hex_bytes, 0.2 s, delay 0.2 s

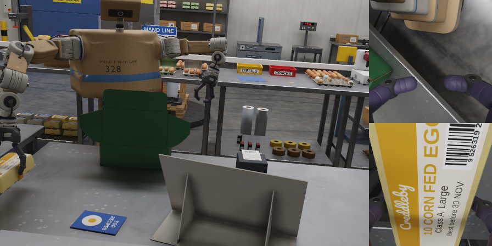R -583 583 1223, -2 98 -21, 100 0 -7, 89, tips 0 -55 146, 0 51 147. L 111 482 1918, -32 93 -19, 73 37 57, 30, tips 0 24 130, 0 -23 130. Base. Camera 693, 2 30 95, 100 -6 0

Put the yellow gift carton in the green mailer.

8D98DD5E47E17D37746878008008008008008008037FC800800800800C3B800800800800800800800800800
